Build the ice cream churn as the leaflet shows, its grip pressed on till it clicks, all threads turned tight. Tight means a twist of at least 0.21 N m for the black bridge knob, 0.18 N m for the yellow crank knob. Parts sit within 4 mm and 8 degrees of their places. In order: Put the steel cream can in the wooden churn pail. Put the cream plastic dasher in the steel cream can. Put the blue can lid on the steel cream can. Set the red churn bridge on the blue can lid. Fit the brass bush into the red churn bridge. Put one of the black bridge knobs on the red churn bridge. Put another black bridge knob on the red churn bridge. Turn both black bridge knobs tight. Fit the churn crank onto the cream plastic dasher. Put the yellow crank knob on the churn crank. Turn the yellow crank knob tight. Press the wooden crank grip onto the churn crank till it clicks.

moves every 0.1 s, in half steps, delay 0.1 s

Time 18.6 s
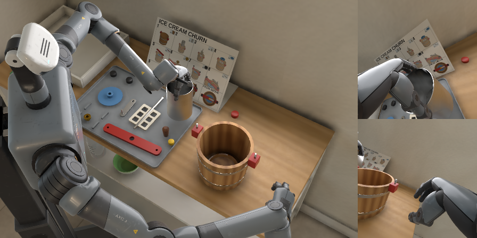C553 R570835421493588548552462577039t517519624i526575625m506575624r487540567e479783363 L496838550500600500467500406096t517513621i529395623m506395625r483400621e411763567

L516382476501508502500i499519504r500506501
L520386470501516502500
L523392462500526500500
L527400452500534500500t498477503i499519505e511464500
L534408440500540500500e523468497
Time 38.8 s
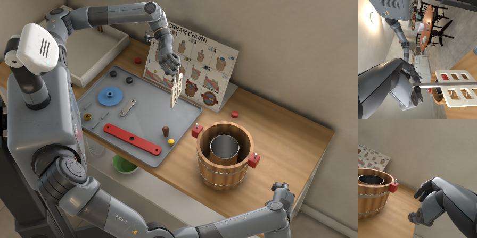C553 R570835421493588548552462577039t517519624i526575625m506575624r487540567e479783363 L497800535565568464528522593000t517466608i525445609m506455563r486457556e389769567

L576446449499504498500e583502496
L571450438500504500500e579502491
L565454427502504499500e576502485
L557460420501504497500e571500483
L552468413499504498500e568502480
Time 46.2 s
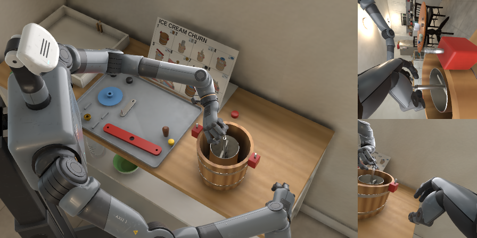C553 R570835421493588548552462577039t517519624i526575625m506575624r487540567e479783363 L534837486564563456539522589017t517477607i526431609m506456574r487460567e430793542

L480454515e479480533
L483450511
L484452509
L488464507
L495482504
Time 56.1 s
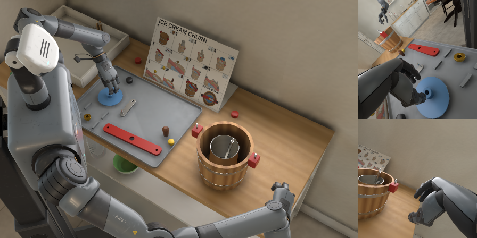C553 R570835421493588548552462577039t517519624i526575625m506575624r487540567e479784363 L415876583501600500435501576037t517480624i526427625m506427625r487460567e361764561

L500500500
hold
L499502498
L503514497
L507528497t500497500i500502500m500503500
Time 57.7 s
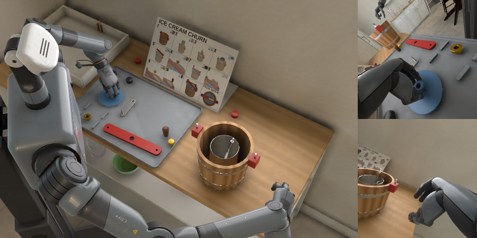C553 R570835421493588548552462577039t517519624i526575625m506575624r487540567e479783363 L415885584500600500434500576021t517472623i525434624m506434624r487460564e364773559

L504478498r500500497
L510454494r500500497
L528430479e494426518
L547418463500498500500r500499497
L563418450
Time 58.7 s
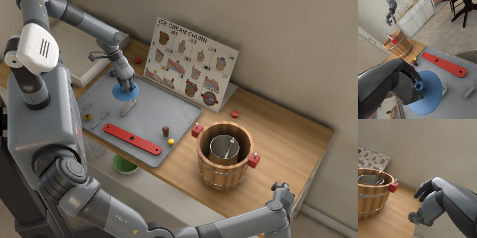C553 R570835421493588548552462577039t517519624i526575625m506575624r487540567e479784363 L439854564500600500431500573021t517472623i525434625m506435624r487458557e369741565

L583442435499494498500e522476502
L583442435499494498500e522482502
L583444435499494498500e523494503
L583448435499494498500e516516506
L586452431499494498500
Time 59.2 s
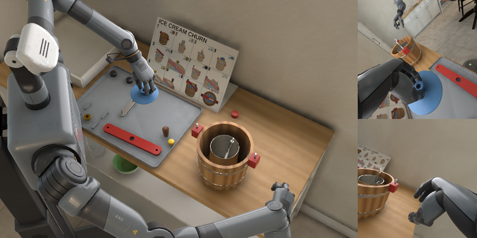C553 R570835421493588548552462577039t517519624i526575625m506575624r487540567e479783363 L461839546500600500428500570021t517472623i525434625m506435624r486458557e378733566

L587452429497494499500
L589452428499494498500
L589452428499494498500
L592454429499494498500
L592456429501494497500
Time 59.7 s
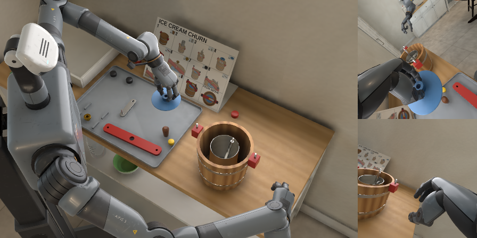C553 R570835421493588548552462577039t517519624i526575625m506575624r487540567e479783363 L484826527500600500425500566021t517472623i525434625m506435624r486458557e384752569

L593460426501494497500
L590462425499494498500
L590464425499492498500
L590468425
L590476425501494497500
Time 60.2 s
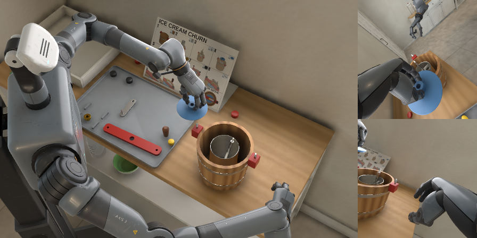C553 R570835421493588548552462577039t517519624i526575625m506575624r487540567e479783363 L509816507500600500421500561021t517472623i525434625m506435624r486458557e408772565

L592482425501492497500
L590496425499494498500
L587512429499494498500
L568538445
L542554465
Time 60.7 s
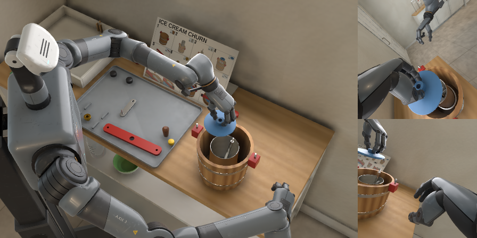C553 R570835421493588548552462577039t517519624i526575625m506575624r487540567e479783363 L533815487500600500418500557021t517472623i525434625m506435624r486458557e436779549

L518542486
hold
hold
hold
hold
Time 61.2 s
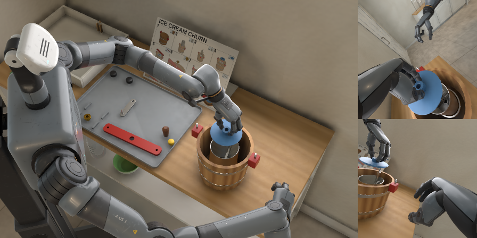C553 R570835421493588548552462577039t517519624i526575625m506575624r487540567e479783363 L537822484500600500417501556021t517472623i525434625m506435624r486458557e440782544

hold
L507502497
L514502496498500501500
L516502496
L515502494497500499500
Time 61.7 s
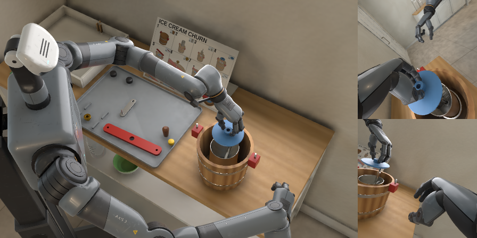C553 R570835421493588548552462577039t517519624i526575625m506575624r487540567e479783363 L539823484500600499417501556021t517472623i525434625m506435624r486458557e441782543

L514502492496500500500
L513502495
L511506495
L507514497498500501500
L504520498
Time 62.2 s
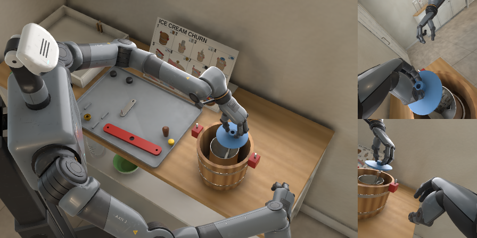C553 R570835421493588548552462577039t517519624i526575625m506575624r487540567e479783363 L542824482500600496417502556021t517472623i525434625m506435624r486458557e444782540

L500526500
L498528501
L500528500
L500528500
L498526501
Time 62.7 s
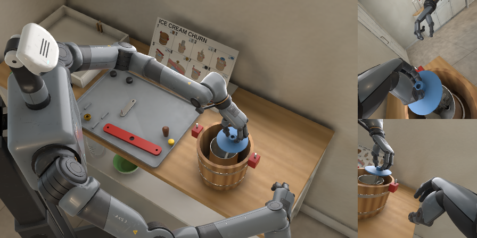C553 R570835421493588548552462577039t517519624i526575625m506575624r487540567e479783363 L543832482500600496417502556021t517472623i525434625m506435624r486458557e443785538

L498516501
L500506500
hold
hold
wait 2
L491510504e493498509
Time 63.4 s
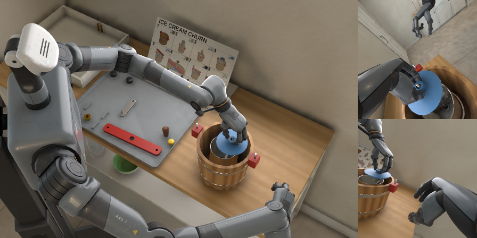C553 R570835421493588548552462577039t517519624i526575625m506575624r487540567e479783363 L543835482500600496417502556021t517472623i525434625m506435624r486458557e443786537

L480522508
L476530510
L477528507
L482526508
L487524505
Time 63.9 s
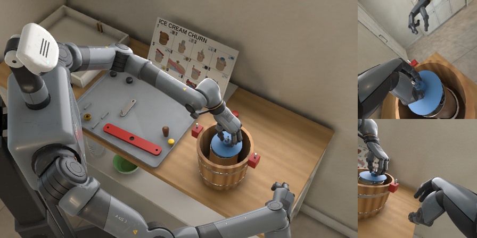C553 R570835421493588548552462577039t517519624i526575625m506575624r487540567e479783363 L538841484500600496417502556021t517472623i525434625m506435624r486458557e439788540

L494520502
L498516501t501482495i499510497r500499500
L500510500
hold
hold
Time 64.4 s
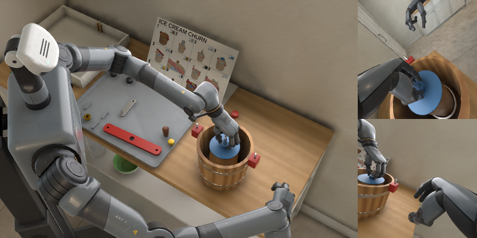C553 R570835421493588548552462577039t517519624i526575625m506575624r487540567e479783363 L537845484500600496417502556021t516472623i525435625m506435624r486457556e437790540

Lt501486497i500507498m500506498
Lt500495499i500503499m500502499
Lt500501500i500499500m500499500
Lt500501500i500499500m500499500
Lt500502500i500498500m500498500
Lt500502500i500498500m500498500
Lt501505500i501494500m500494500r500501501
Lt501507500i501493500m500492500r500501505
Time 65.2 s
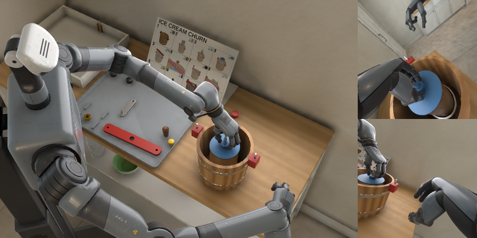C553 R570835421493588548552462577039t517519624i526575625m506575624r487540567e479783363 L537845484500600496417502556026t516475624i525432625m506432625r486457556e438790540

Lm500494500
Lr500501505
Lr500501505
hold
Lr500501504
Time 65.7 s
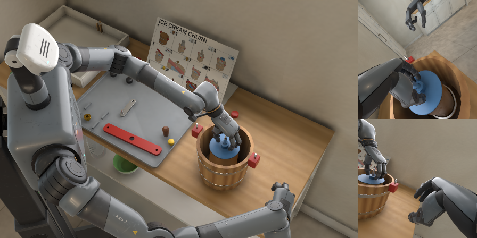C553 R570835421493588548552462577039t517519624i526575625m506575624r487540567e479783363 L537845484500600496417502556040t517481624i526425625m506425625r487459563e438790540

hold
hold
L498472501
L498444501t500502500i500497500m500497500
L500426500t500508500i501492500m500492500
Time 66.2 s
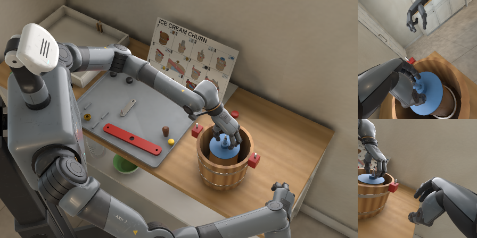C553 R570835421493588548552462577039t517519624i526575625m506575624r487540567e479783363 L537841484500600496417502556040t517482624i526425625m506425625r487460567e437789540

L498416501i501492500m500492500
L490400506
L474394511500502500500
L450408521500516500500
L424436530501530502500
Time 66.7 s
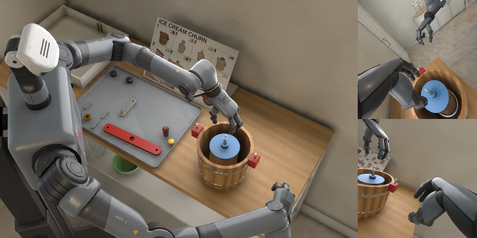C553 R570835421493588548552462577039t517519624i526575625m506575624r487540567e479783363 L533816486501600496418503558056t517489624i527417625m506417625r487460567e437781547

L403476538501542502500
L392512543501550502500
L392540543501552502500
L396556541501552502500
L401566537499550503500
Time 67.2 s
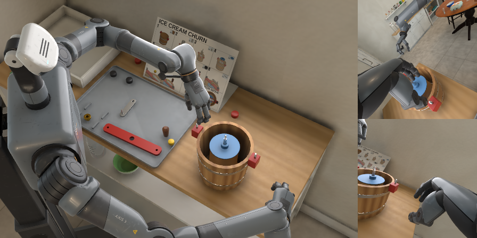C553 R570835421493588548552462577039t517519624i526575625m506575624r487540567e479783363 L506816496500600498449502586056t517489624i527417625m506417625r487460567e420775560

L403572536499548503500
L407576537501544502500
L409580536501544502500
L410582533501544502500
L412584533501542502500
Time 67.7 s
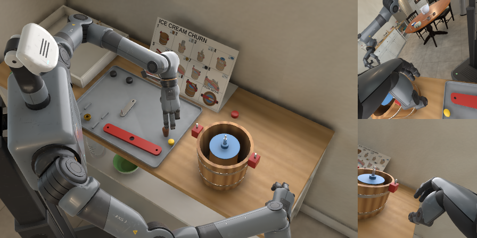C553 R570835421493588548552462577039t517519624i526575625m506575624r487540567e479783363 L481836506499600499489501599056t517489624i527417625m506417625r487460567e403774565

L414584532500542500500
L416586533500540500500
L420588531502540499500
L422588531502540499500
L423590528500540500500
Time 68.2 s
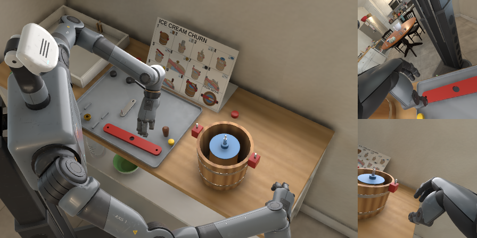C553 R570835421493588548552462577039t517519624i526575625m506575624r487540567e479783363 L459859515500600500527500596056t517489624i527417625m506417625r487460567e394776565

L426590526500536500500
L440582523502526499500
L455568517502514499500
L475538508500506500500
L490512502
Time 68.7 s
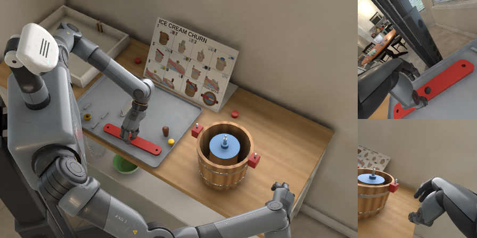C553 R570835421493588548552462577039t517519624i526575625m506575624r487540567e479783363 L443881521500600500549500587056t517489624i527417625m506417625r487460567e390782562

hold
hold
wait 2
L502514506
L502530510t500496500i500503500m500503500
L500538506t500493500i500505500m500505500
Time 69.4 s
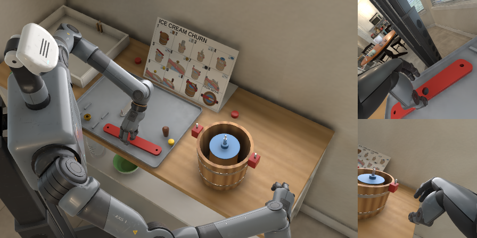C553 R570835421493588548552462577039t517519624i526575625m506575624r487540567e479783363 L443882522500600500550500587056t517489624i527417625m506417625r487460567e390783561

L501536502m500505500
L500522500t500495500i500505500m500505500
L500508500t500496500i500505500m500505500
Li500505500m500505500
Lt500501500i500502500m500502500
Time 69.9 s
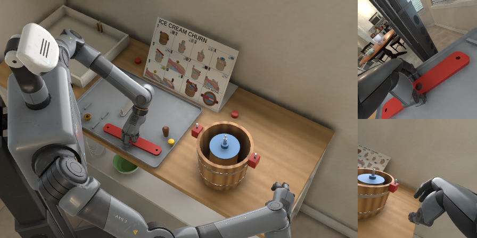C553 R570835421493588548552462577039t517519624i526575625m506575624r487540567e479783363 L443890523500600500550500587043t517482624i526423625m506423625r487460567e392787559

Lt501492499i500504500m500504499r500500499
Lt502481496i499508498m500508497r500500497
Lt502473493i499512497m500512496
Lr500500497
Lt502474493i499514497m500513496r500500497
Lr500500497
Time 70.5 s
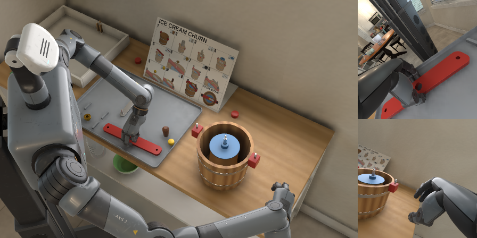C553 R570835421493588548552462577039t517519624i526575625m506575624r487540567e479783363 L443890523500600500549500587038t516480623i526425624m506425624r487460564e392787559

L500494500r500500497
L502468499r500500497
L504436498
L511402495500498500500r500499497e493442529
L518384492500496500500e500432530
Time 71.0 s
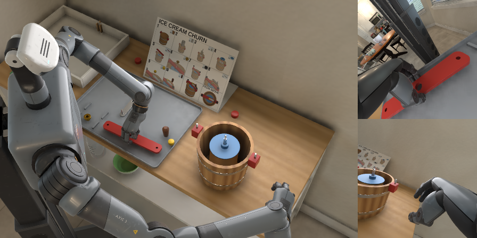C553 R570835421493588548552462577039t517519624i526575625m506575624r487540567e479783363 L444883523500600500549500587038t516480623i526426624m506425624r487460559e390784561

L534378488500484500500
L547382483500468500500t503474493r500499499
L558392478500452500500
L565402475500440500500
L569416473498432501500
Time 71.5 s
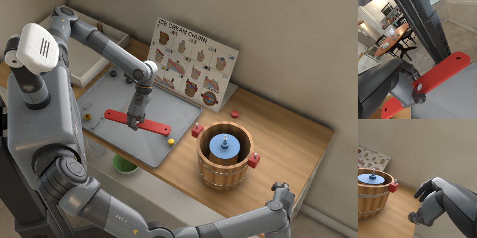C553 R570835421493588548552462577039t517519624i526575625m506575624r487540567e479783363 L453852519500600500529499596038t516480623i526426624m506426624r487458557e389766567

L570428471498432501500
L570438471500432500500
L571446473499430498500
L571456473499430498500
L570460471499432498500
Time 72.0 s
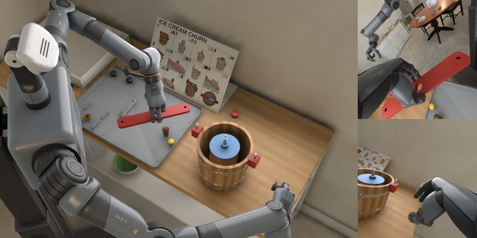C553 R570835421493588548552462577039t517519624i526575625m506575624r487540567e479783363 L472833511499600500466500594038t516480623i526426624m506426624r487458557e389760569

L570462471499432498500
L570466471501432497500
L569470469501430497500
L570474471501430497500
L570478471501430497500
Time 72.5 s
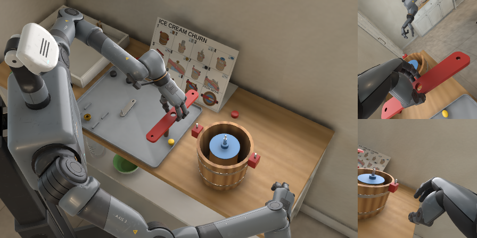C553 R570835421493588548552462577039t517519624i526575625m506575624r487540567e479783363 L491824503499600500417500555038t516480623i526426624m506425624r487458557e396771566

L570480471501432497500
L570484471501432497500
L570488471502430499500
L570490471502430499500e599540430
L568492471502432499500e598526424
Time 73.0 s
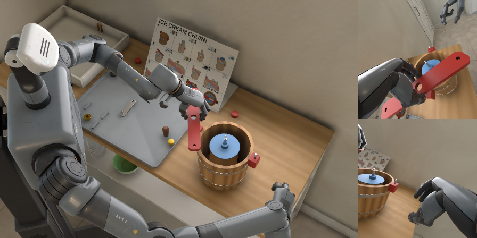C553 R570835421493588548552462577039t517519624i526575625m506575624r487540567e479783363 L509820496500600499400500493038t516480623i526426624m506425624r487458557e416791552

L568498471502432499500e593520418
L566502470502432499500e590512408
L566506470504432498500e584502404
L564514471504434498500e575494404
L555528475502450499500e555492419
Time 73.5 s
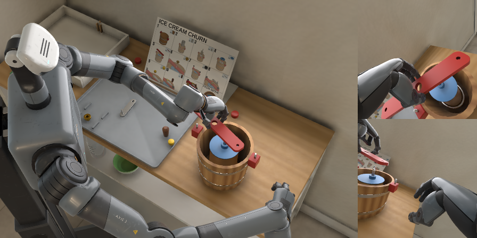C553 R570835421493588548552462577039t517519624i526575625m506575624r487540567e479783363 L528820489500600499424499435038t516480623i526426624m506425624r487458557e441795530

L542538480502470499500e535494440
L521528489e517496467
L505508496501496497500t504474493r500499500e504498490
L498498501
hold
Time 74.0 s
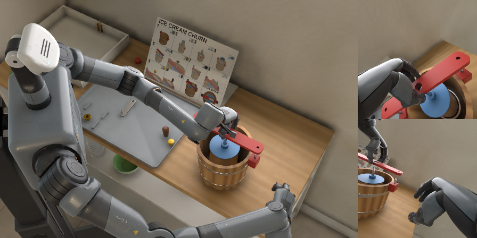C553 R571835421493588548552462577039t517519624i526575625m506575624r487540567e479783363 L538827485501600499444500417038t516480623i526426624m506426624r486458557e449793516

hold
L496502495
L493508494
L494516496
L497522499
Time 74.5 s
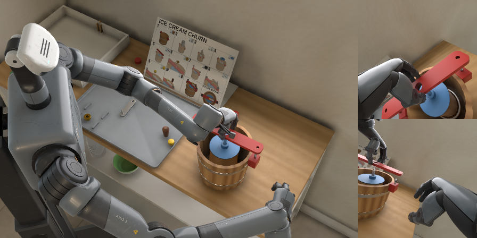C553 R571835421493588548552462577039t517519624i526575625m506575624r487540567e479783363 L537829484501600500444500417038t517480623i526425624m506426624r486457557e449794516

L499524498
L499522498
L498514501
L497506499
L498504501
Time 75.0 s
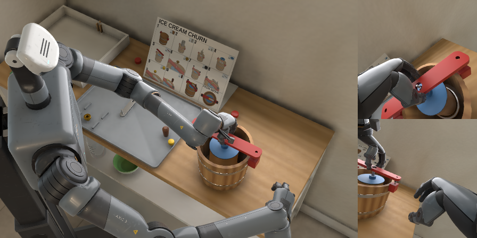C553 R570835421493588548552462577039t517519624i526575625m506575624r487540567e479783363 L537835484501600500444500417038t517480623i526426624m506426624r486457557e447796515

L501504502
L501502502
L498502501
hold
hold
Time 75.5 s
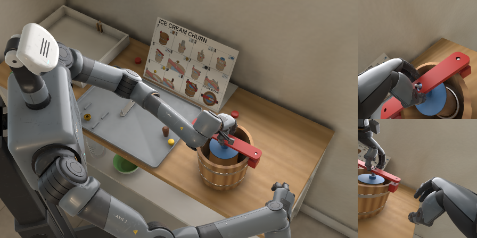C553 R570835421493588548552462577039t517519624i526575625m506575624r487540567e479783363 L537836484501600500444500417038t517480623i526426624m506426624r486457557e447796515

hold
hold
hold
L497496499
hold
hold
